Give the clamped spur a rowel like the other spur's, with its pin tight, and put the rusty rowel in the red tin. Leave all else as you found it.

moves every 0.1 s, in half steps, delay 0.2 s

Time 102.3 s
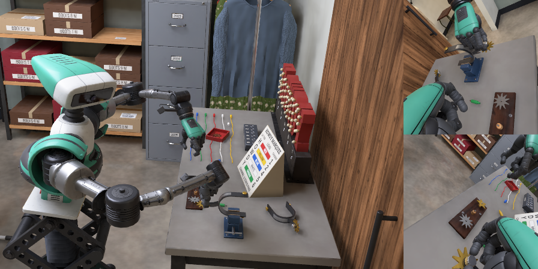C525 R511730604498600507471493595006t518532607i518562608m506544574r491540566l479539560e453685528 L499712665500600500442500581034t515487609i515419610m506457574r490460566l479461560e433684748

R497498503497398500500t500501497i501495497m500500499r500500499l500501499
R498500501497432503500t500505496i501492496m500500497r500500497l501500497
R500498500496480501500t500507497i501492496
R500498497497542500500t500508497i501492496m500500497r500500497l501500497e486494456
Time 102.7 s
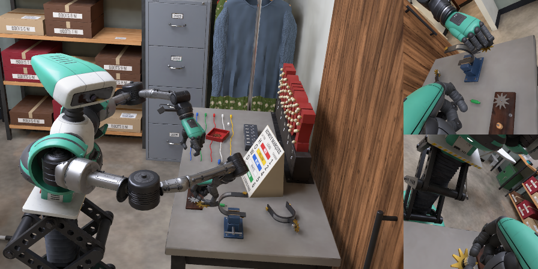C525 R511730604494600505412492547004t518532605i518559607m506544573r491540565l479539558e467685553 L499712665500600500442500581034t515487609i515419610m506457574r490460566l479461560e433683748

R502500496499588498500t500508497m500500497r500500497l501500497
R500500494500610500500i502491496m500500497
R500500494500614500500m500500497r499500497l500500498e433500389
R499502496501614502500m500500497r499500497l500500498
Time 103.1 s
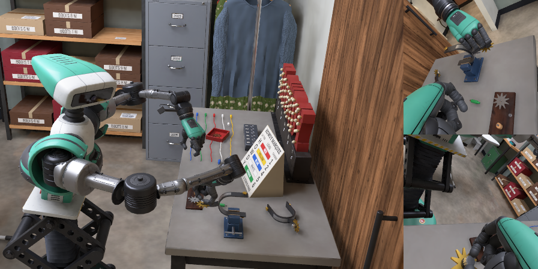C525 R511730604496600505437494577004t517533606i518559607m506544569r491540561l480539555e463685545 L499712665500600500442500581034t515487609i515419610m506457574r490460566l479461560e433684748

R499502496503612500500
R496502495502604499500t502508496m500500497r500501498l500501498e436478434
R496502495502598499500
R497502497502592499500
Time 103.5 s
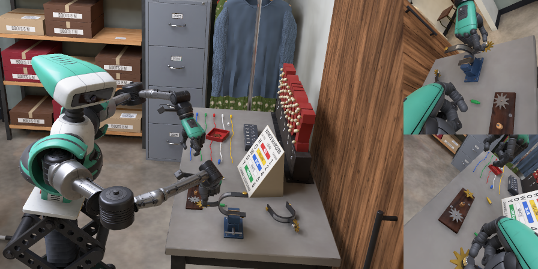C525 R512730604501600506512494599003t517533606i519559608m507544566r490540558l479539553e450684524 L499712665500600500442500581034t515487609i515419610m506457574r490460566l479461560e433684748

R496504498502588499500m500501498r500501499l500501499
R496504498501584502500
R494504500501586502500
R494504500500590500500r500502499l500501500
